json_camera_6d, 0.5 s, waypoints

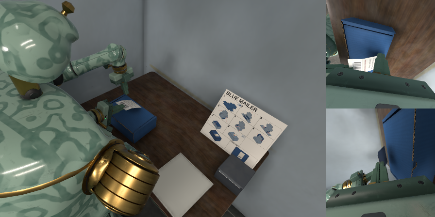R -197 -6 928, 63 -29 72, -24 81 53, 0. L -191 -86 1006, 9 78 62, 67 -51 54, 0. Base. Camera 1532, 8 -70 -71
{"right": {"position": [-0.197, -0.006, 0.928], "rotation": [0.743, 0.504, -0.440, -0.236, 0.813, 0.533], "gripper": 0.000}, "left": {"position": [-0.191, -0.086, 1.006], "rotation": [-0.734, -0.368, 0.571, 0.673, -0.509, 0.537], "gripper": 0.000}, "base": [0.000, 0.000, 0.000]}

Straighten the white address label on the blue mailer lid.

{"right": {"position": [-0.205, 0.028, 0.945], "rotation": [0.744, 0.504, -0.440, -0.235, 0.813, 0.533], "gripper": 0.000}, "left": {"position": [-0.160, -0.050, 0.996], "rotation": [-0.736, -0.373, 0.565, 0.671, -0.514, 0.535], "gripper": 0.000}, "base": [0.000, 0.000, 0.000]}
